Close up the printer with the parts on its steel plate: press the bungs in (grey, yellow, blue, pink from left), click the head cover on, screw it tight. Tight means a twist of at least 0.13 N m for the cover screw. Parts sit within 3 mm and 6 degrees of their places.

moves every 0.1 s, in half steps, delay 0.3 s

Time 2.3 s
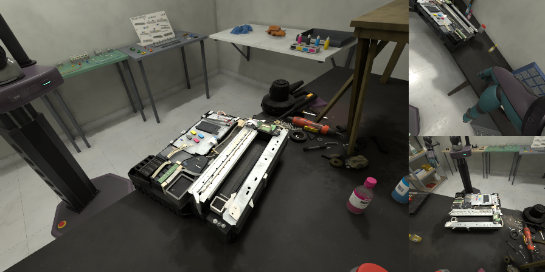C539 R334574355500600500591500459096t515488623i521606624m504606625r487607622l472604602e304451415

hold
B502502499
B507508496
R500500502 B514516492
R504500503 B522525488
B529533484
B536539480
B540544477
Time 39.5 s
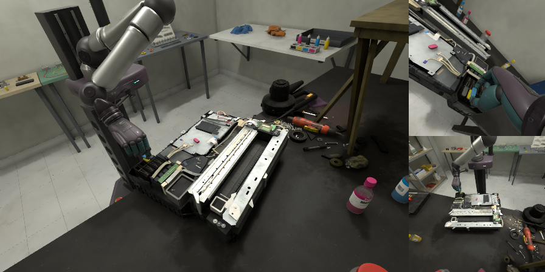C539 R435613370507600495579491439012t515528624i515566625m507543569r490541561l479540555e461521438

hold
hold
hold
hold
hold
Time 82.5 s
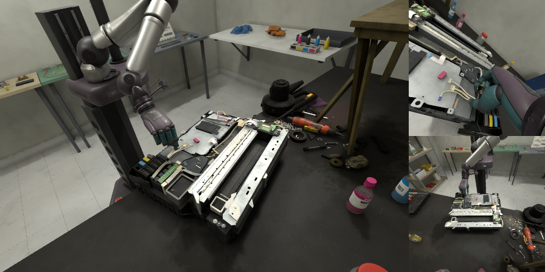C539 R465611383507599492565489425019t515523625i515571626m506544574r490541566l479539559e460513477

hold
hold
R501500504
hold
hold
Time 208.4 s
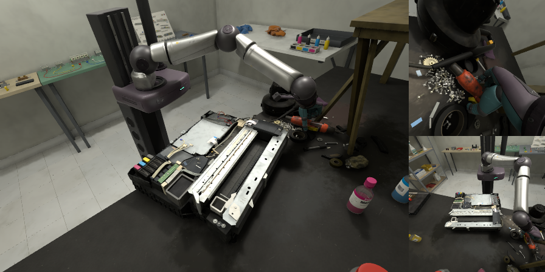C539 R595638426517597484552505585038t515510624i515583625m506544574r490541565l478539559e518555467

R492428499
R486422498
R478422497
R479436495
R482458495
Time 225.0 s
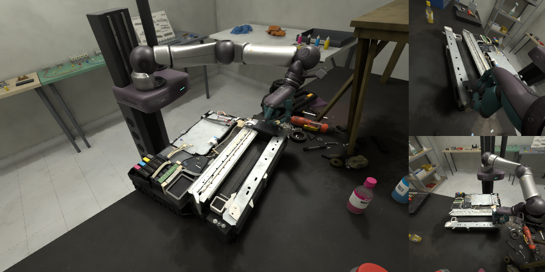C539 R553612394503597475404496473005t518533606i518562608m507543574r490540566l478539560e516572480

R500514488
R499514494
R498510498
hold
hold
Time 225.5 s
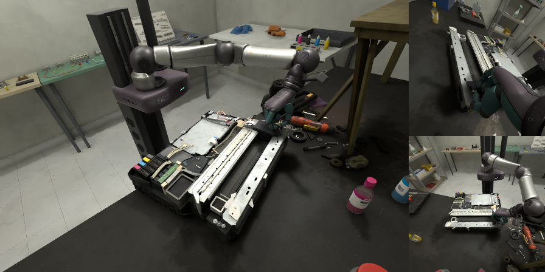C539 R553614391504597476405496469005t518533606i518562608m507543574r490540566l478539560e516573480

hold
hold
Rt500500501
hold
hold
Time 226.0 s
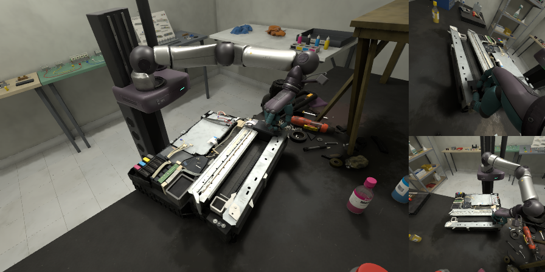C539 R553615391504597476405496469005t518533606i518561607m507543574r490540566l478539560e516573480

hold
hold
Rt500499501
hold
hold
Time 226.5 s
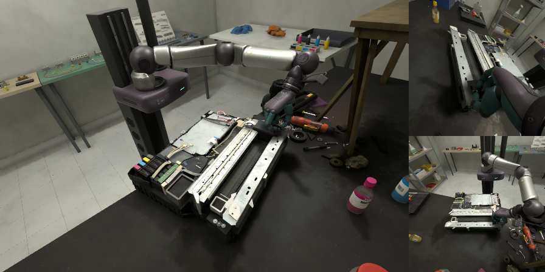C539 R553615391504597476405496469004t518533606i518562608m507543574r490540566l478539560e516573480

Ri499500501
R496498499502498500500
R496494499502494500500
R496488499504488501500t500498500
R496488499508480503500i500501500
R494488497510474503500t500500499i500500499
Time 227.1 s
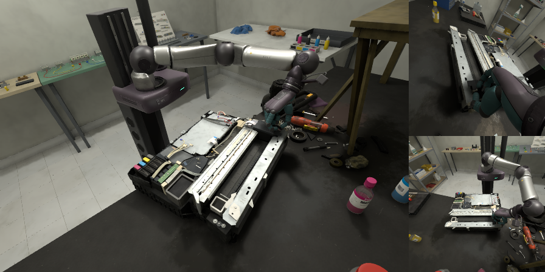C539 R553615391504597476405496469004t518533607i518561608m507543574r490540566l478539560e516573480

R494494497511470506500t500501500
R494496497511468506500e495498518
R496498499511468506500
R496498497511468506500
R496498497511468508500
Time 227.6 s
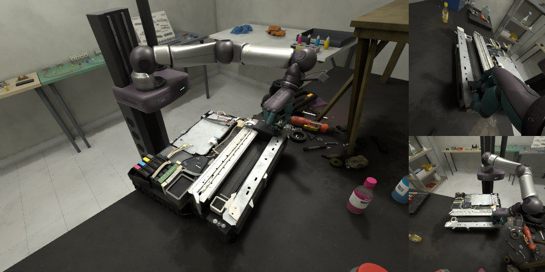C539 R553614391505598481410496457006t518532606i518562608m507543574r490540566l478539560e516571482

R496498497511466508500
R496498499509466507500
R496498499509466507500e496498516
R496498499509468509500
R496500497507470509500
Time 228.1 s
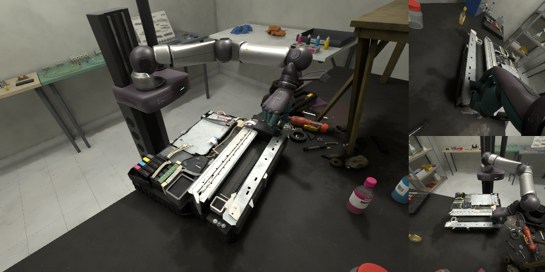C539 R553614391503600491423497436005t518532607i518562608m507543574r490540566l478539560e515570485

R496506497505478507500
R496512499
hold
hold
R498502500
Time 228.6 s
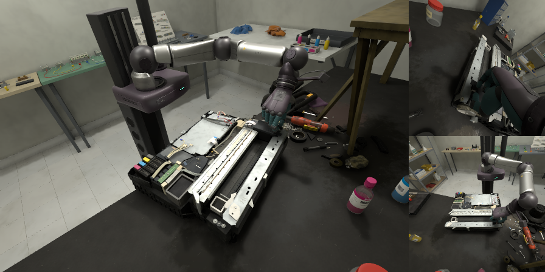C539 R552614391499600496436496423005t518532607i518562608m507543574r490540566l478539560e514570487

hold
hold
hold
hold
hold
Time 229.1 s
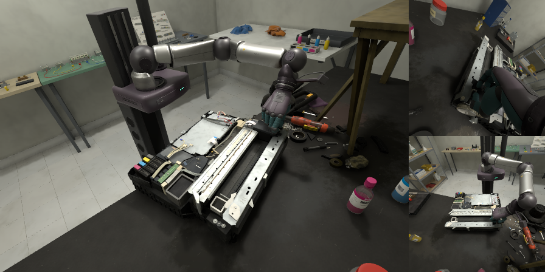C539 R552615391499600496438496422005t518533606i518562608m507543574r490540566l478539560e514570488

hold
R496498499500492500500t500499500
R494498499500486500500
R494498501500486500500
hold
R496500501
R496502499500498498500
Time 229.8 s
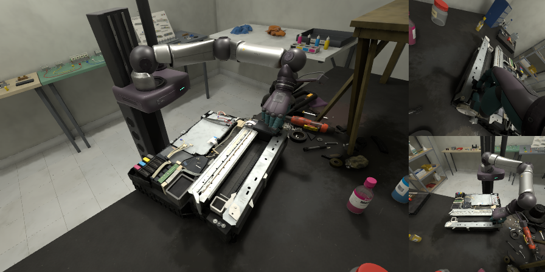C539 R552616391499600496440496420005t518532606i518562608m507543574r490540566l478539560e514570488

Rt498500500
Rt498500501
Rt497500501
hold
hold
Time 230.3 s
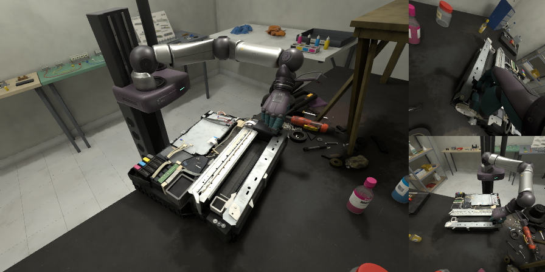C539 R552616391500600496443497418005t519532606i518561608m507543574r490540566l478539560e514570490

hold
hold
Rt497500501
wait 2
R494498501
R494496501500500502500
hold
R494498501
R494502501t496500500
R494504501
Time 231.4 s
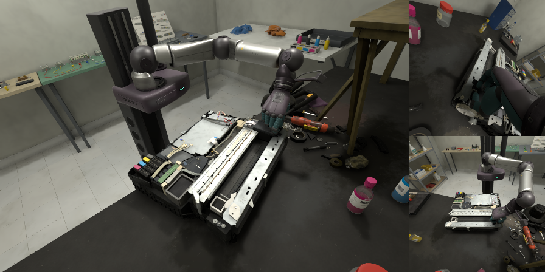C539 R552615391500600496443497418005t518533607i518561608m507543574r490540566l478539560e514569490

R494506501
hold
hold
hold
Rt495499500
hold
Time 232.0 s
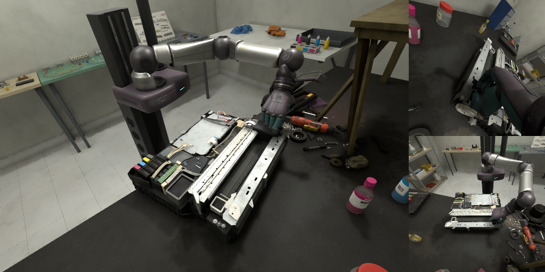C539 R552616391499600496443496418004t518533606i518561608m507543574r490540566l478539560e514569490

hold
Rt498503501i500496501
Rt499503501
Ri500495501
Rt499503500i501495500
R496504501i501495500
Rt498498500i500499500
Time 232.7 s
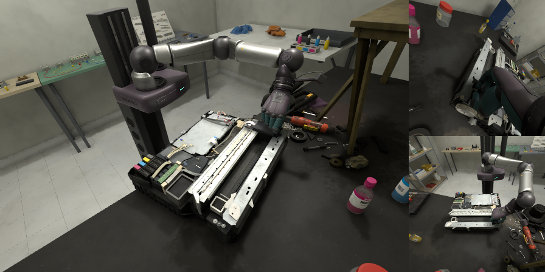C539 R552615391499600496443496418001t519535606i518558608m507543574r490540566l478539560e514569490

Rt499500499i500498499m500500499r500500499l501500499
Rt499501499m500500497r500500497l501500497
hold
Rm500500497r500500497
hold
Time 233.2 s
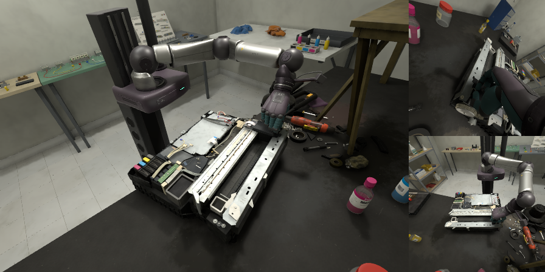C539 R552616391499600496443496418000t519536606i519554607m507543573r490540566l479539559e514570490

hold
Ri500499500r500501499l500501499
hold
R496500501
hold
R496498501
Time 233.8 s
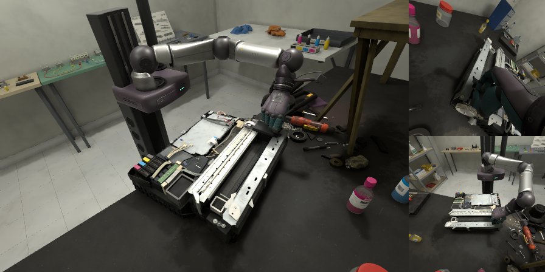C539 R552616391499600496443496418000t519536605i519554607m507543570r490540562l479540556e514570490

hold
R496496501
hold
R496492501e500508498
R494490501e500504500
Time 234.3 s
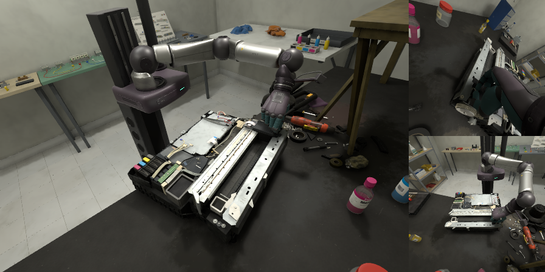C539 R552616391499600496443496418000t519536606i519553607m507543570r490541562l479540556e514570490

R493490503
R493490503t499501500i500499500
Rm500500499
Rt499504501i500498501m499500505r500500504l500499504
hold
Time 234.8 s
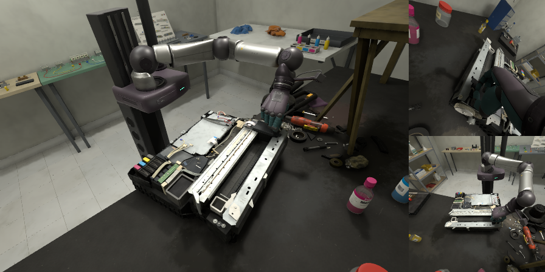C539 R551615392499600496443496418000t518537605i519553607m507543570r490541562l479540556e513570490

Rt500504501
Rt500500499i500499499m500501501
Rt501502499i501497498m500501498r500500499l500500499
Rm500500497r500500498l500500497
Rt500502499m500500497r500500497
Rm500500498
R498496500498512498500t500500499i500499499
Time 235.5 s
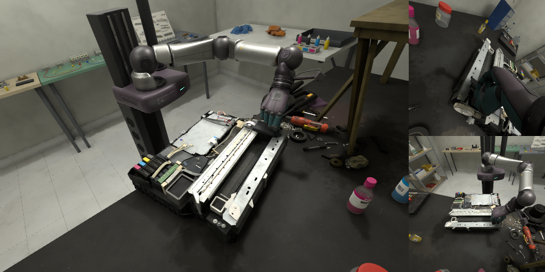C539 R551614392499600496443496418000t518540606i519552608m506544572r490541565l478539559e513570490

R498492502495528493500t500497500i499504500m500500501r500500501l501500501
R500490502490550488500t500494500i499509500m500500502r500500502l500500502
R501492504486566486500t500493500i498509500m500499503
R504496503482578485500m500500502r500500502l500500502e514510449
R504498503480584487500m500500502
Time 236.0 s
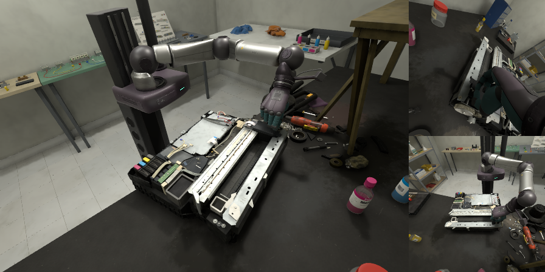C539 R551614392500600495437496422000t517538606i519553608m506544571r491540563l479539557e514570490

R503500505479582489500i500501500
R503500505479574491500
R501498504485556494500
hold
R498498500
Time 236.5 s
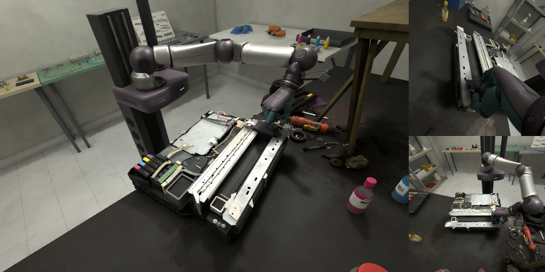C539 R553613392503598480406496467005t517532606i518561608m506543574r491540566l479539560e516571479

hold
hold
R496498499500500500500
hold
hold
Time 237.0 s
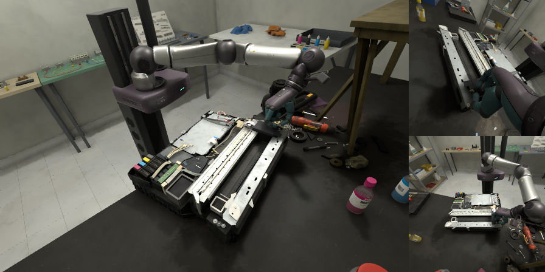C539 R553613392501597476402497482005t517532606i518561608m506543574r491540566l479539560e517570476

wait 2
R497502495500488500500e496514512
R497504493500476500500
R495504491500470500500
R495504493500472500500
R495506495500480500500
R496508497
R498506498
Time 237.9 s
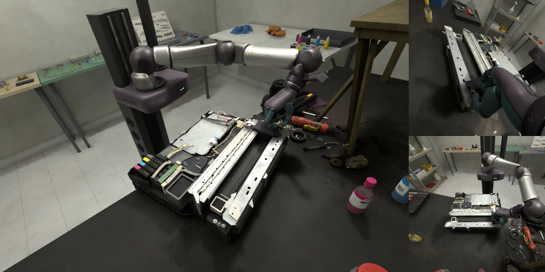C539 R553614391503597476404496473005t517532606i518561608m506543574r491540566l479539560e517572478

R498504500
R498502500
R498502500
hold
hold
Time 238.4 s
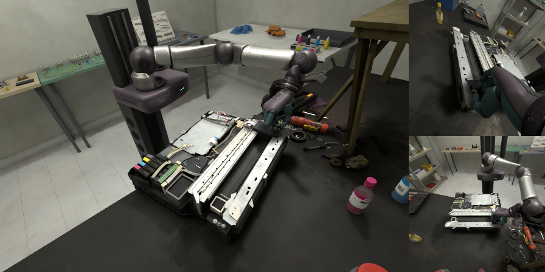C539 R553615391505597476406496465005t517532606i518561608m506543574r491540566l479539560e516573481

hold
hold
hold
hold
hold
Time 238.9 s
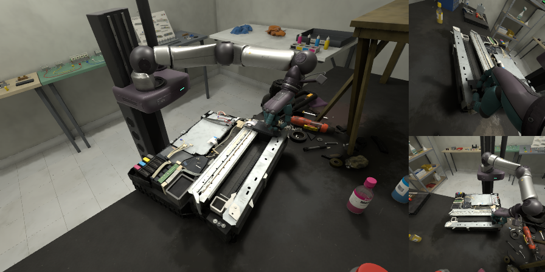C539 R553615391505597476406496465005t517532606i518561608m506543574r491540566l479539560e516573481

Rt500505500i500495500
hold
R496500499
Ri500495500
hold
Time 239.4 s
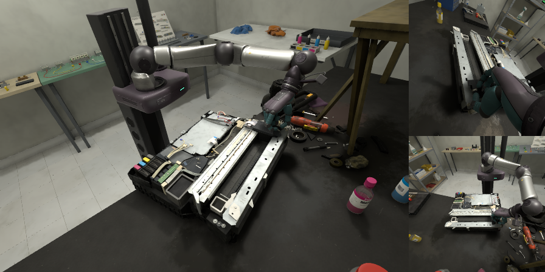C539 R553615391505597476406496465004t517533606i518561608m506543574r491540566l479539560e516573481

Rt500501500i501495500
Rt500498500i500499500
Rt500500499i500499499m500500498r500500499l500500499
Rt500501499i500498499m500500497r499500497l500500498
R498500500m500500497l501500497
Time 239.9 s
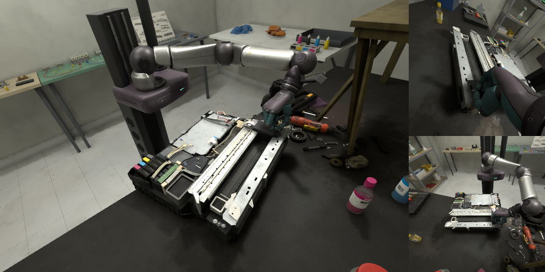C539 R552615391505597476406496465000t517538606i519554608m506543574r491540566l479539560e516573481

Rm500500497r500500497
Rl500501498
hold
Rm500500499
hold
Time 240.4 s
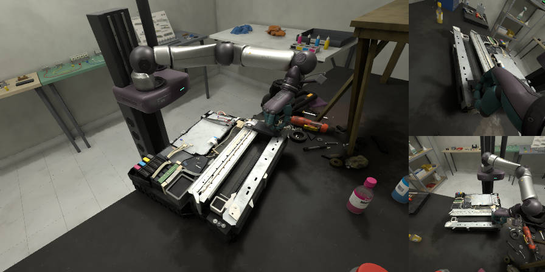C539 R553616391505597476406496465000t517538605i519552607m506544571r490540562l479539557e516573481

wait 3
R498498500
hold
R498496500
R496494499
R496492501
R494490501t500501500
R493490503
R491490505
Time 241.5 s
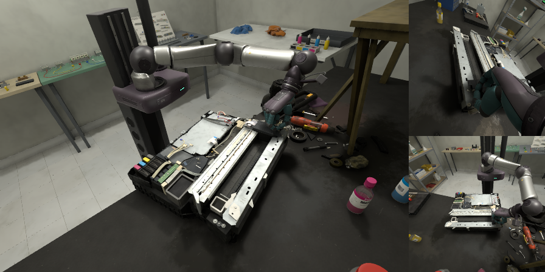C539 R553615391505597476406496465000t517538605i519552607m506544569r490540562l478540556e516573481

R491490507
R489492506i500499500
hold
hold
hold
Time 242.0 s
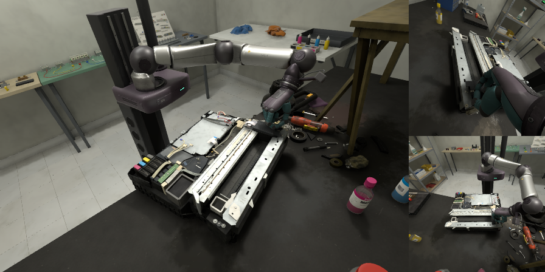C539 R552614392505597476406496465000t517538605i519552607m506544569r490540562l478540556e516572482

Rt500501500
hold
hold
Ri500499500
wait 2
R491508505
R484516510t500502500
R481518505
R482512497e497518504
R482506487i500498499e498510500
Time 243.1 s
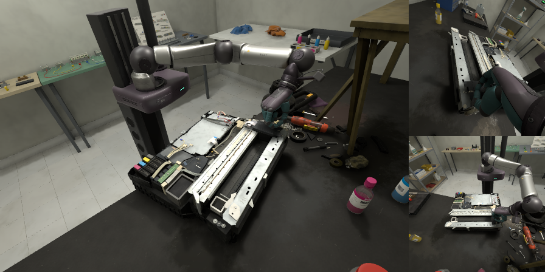C539 R550614392505597476406496465000t517539606i519551607m506543569r490540562l478540556e515573484

R483504481e501508492
R484492483e501500494
R488480486500496500500
R490470484502480500500
R495464481506460501500
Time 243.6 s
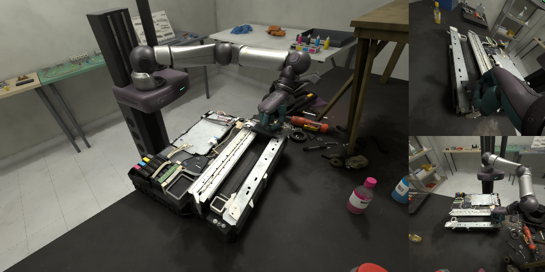C539 R548615391505597476407496465000t518539606i519551607m506543569r490540562l478540556e515574484

R495464477510442503500e494476529
R496466473512432504500e491476533
R496468471511426506500e491470531
R496468473509424507500e494466523
R498472475507424507500e494462523
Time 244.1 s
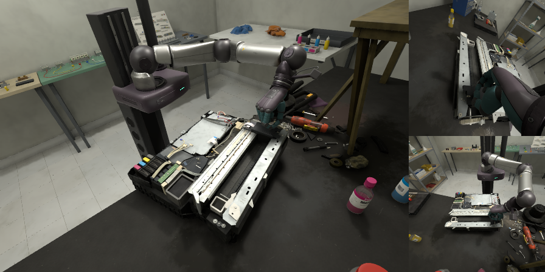C539 R547610387509598482418497443000t517539606i519551607m506543569r490540562l478540556e514571488

R497480479507424509500e493460521
R499486482505424509500e493458517
R500490484505422509500e494452511
R500492484503422509500e492442511
R502492486501422508500e494434499
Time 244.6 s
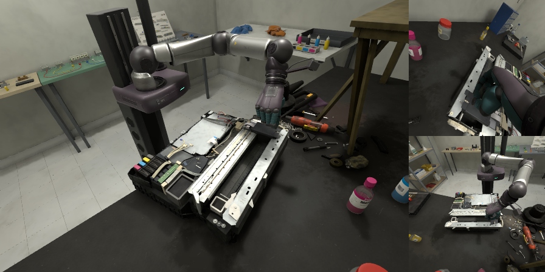C539 R547605383510599494456499410000t517539606i519551607m506543569r490540562l478540556e513563492

R500494486501424508500e493426493
R502494488499424508500e492420483
R500494488499424510500e492414474
R502494488499424510500e491414466
R500494488497428510500e490418460
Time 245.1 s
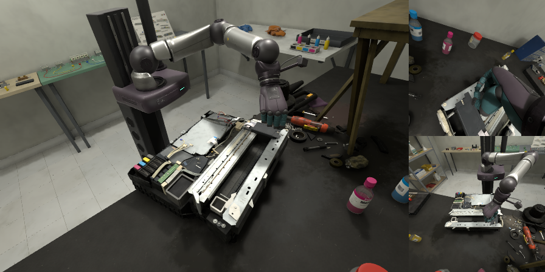C539 R548604381507600500501500400000t517539606i519551607m506543569r490540562l478540556e512554492

R500496490497438508500e492434460
R499496494497456504500e494456471
hold
hold
R498498500
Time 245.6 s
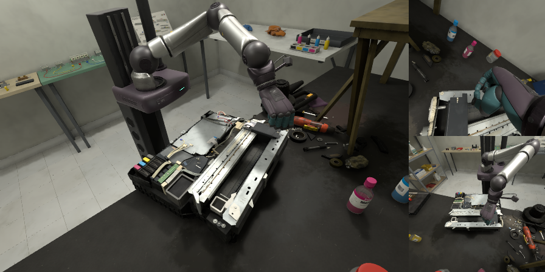C539 R549604379501600501546500411000t517539606i519551607m506543569r490540562l478540556e510538486

hold
hold
R498498500500500500500
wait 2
R490510525498496500500
R482524550496492497500t500500499i500501500m500500501r500500501l501500501
R474544581496486497500t500496500i499506500m500500502r500500502l501499502
R470558593494484497500t500494501i499510500r500499503l501499503e471498572
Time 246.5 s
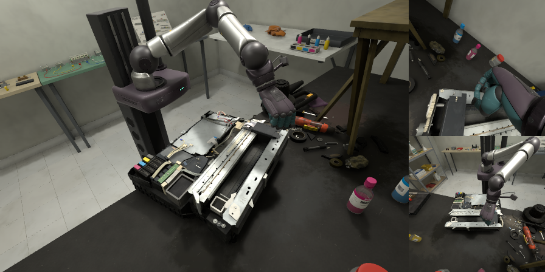C539 R549603379500600500552500415000t517539606i519551607m506543569r490540562l478540556e510535484

R475558575m500500502r500500502e479508558
R483550548t500496500m500500502r500500502l500500502e490516537
R491534523m500500502e498514516
R495522509500498500500m500500502e501510504
R494512499e502506498
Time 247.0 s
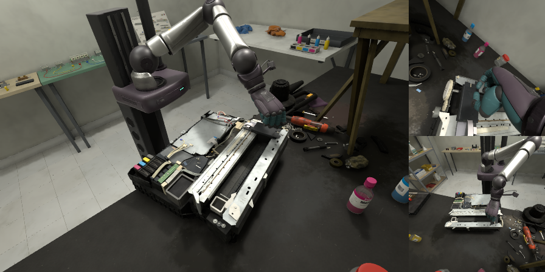C539 R545612392502600497559497419003t517534607i518560607m507543572r490540565l479539559e505534496

R491506495e503502494
R484504483e506502487
R478504474e509502479
R471504465t500500502i499500501e512502472
R465504460e515502466
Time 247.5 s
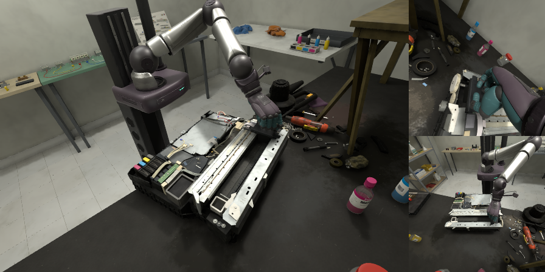C539 R544615394502600497560496420004t517533605i518561607m507543574r490540566l479539560e506535496

R464504458e516502464
R464506456t500499502e516504464
R467506461e513504466
R472506468i500500501e511504469
R479506477e508502477
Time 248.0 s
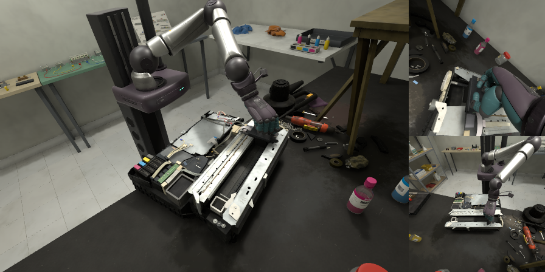C539 R540615388502600497560497420004t518533606i518561607m507543574r490540566l479539560e508535492

R484502483t499498502e506504485
R491486491500496500500e500492490
R499468496502490498500t499498502i499501501e495482491
R512462500505470497500t499498502
R526464502507448493500t500500499
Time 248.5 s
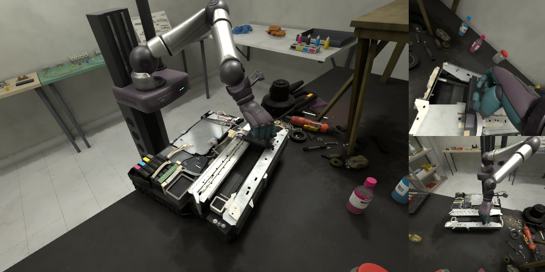C539 R536615382502600497559497420004t518533606i518561608m507543574r490540566l479539560e509535486

R536472503509430491500i500500499e505470426
R540478502512422490500
R544480503512418490500
R544482505513416492500
R544486503513414494500e506502390
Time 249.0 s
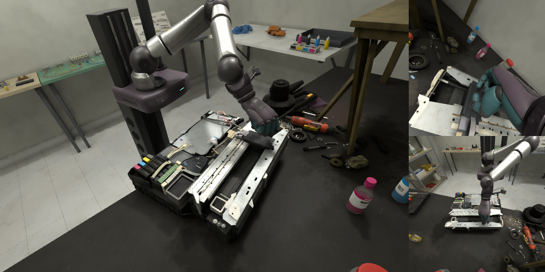C539 R540610382504600502578498438005t517532607i518562608m507543574r490540566l479539560e509529477

R542492502515414496500e506514390
R539502498515416496500e508532390
R537510497514416498500
R537516495514416500500
R537518495514418502500
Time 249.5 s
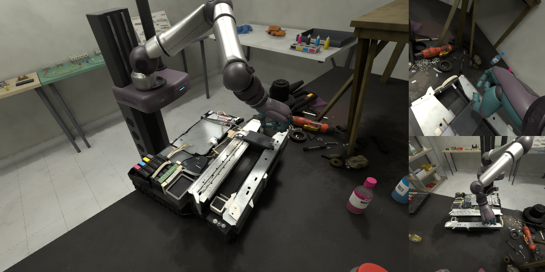C539 R549608384504599513599498489005t517532606i518562608m507543574r490540566l479539560e511529457

R533524497512426502500e499566401
R525528498510438503500
R516522500506458501500
R506514499504476501500
R500504500
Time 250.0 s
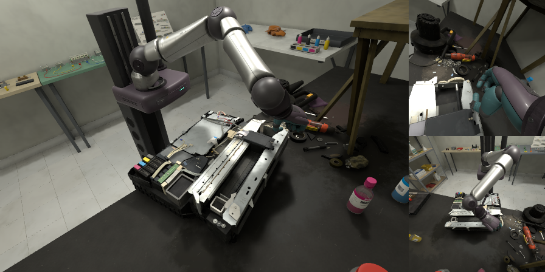C539 R556611383493597521591497541005t517532606i518562608m507543574r490540566l479539560e511540437

hold
hold
hold
hold
hold
